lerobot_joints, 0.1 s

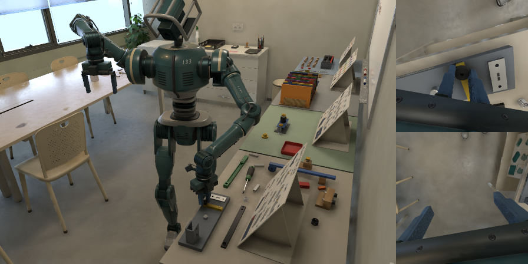R joints -20 138 36 107 -45 84 -142, 390 -253 485, 0 0 -100, 0 100 0, 110. L joints 62 31 -88 70 -108 71 -93, 516 196 47, -1 -1 -100, -72 70 0, 24. Torso joints 496. Base. Camera 1547 382 925, -87 -17 -46, -18 98 -3
{"right_j1.pos": -19.7, "right_j2.pos": 137.9, "right_j3.pos": 36.5, "right_j4.pos": 106.8, "right_j5.pos": -45.3, "right_j6.pos": 84.2, "right_j7.pos": -141.7, "right_grip.pos": 100, "left_j1.pos": 62.0, "left_j2.pos": 30.7, "left_j3.pos": -87.8, "left_j4.pos": 69.5, "left_j5.pos": -108.3, "left_j6.pos": 70.6, "left_j7.pos": -92.6, "left_grip.pos": 22, "t1.pos": 495.7, "forward.pos": 0.0, "left.pos": 0.0, "turn_left.pos": 0.0}

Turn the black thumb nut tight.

{"right_j1.pos": -19.6, "right_j2.pos": 137.9, "right_j3.pos": 36.5, "right_j4.pos": 106.8, "right_j5.pos": -45.3, "right_j6.pos": 84.2, "right_j7.pos": -141.7, "right_grip.pos": 100, "left_j1.pos": 63.3, "left_j2.pos": 31.0, "left_j3.pos": -90.2, "left_j4.pos": 70.1, "left_j5.pos": -107.1, "left_j6.pos": 69.1, "left_j7.pos": -119.8, "left_grip.pos": 14, "t1.pos": 495.6, "forward.pos": 0.0, "left.pos": -0.1, "turn_left.pos": 0.0}
